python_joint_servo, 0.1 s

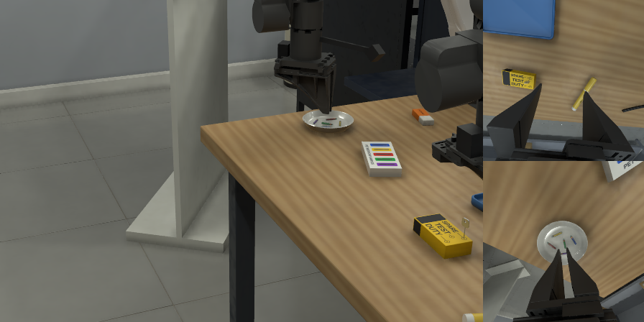R joints 3 27 89 63 90 42, 412 -254 38, 0 1 -100, 63 77 0, 12. L joints 1 29 72 83 90 1, 397 295 106, -8 1 -100, -1 100 1, 75. Camera 948 938 507, -27 -87 -41, -95 30 0
right.servo_j([0.045, 0.478, 1.561, 1.105, 1.565, 0.729])
right.gripper.move(0.012)
left.servo_j([0.013, 0.508, 1.262, 1.450, 1.576, 0.025])
left.gripper.move(0.075)

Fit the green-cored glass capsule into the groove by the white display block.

right.servo_j([0.045, 0.472, 1.574, 1.094, 1.574, 0.767])
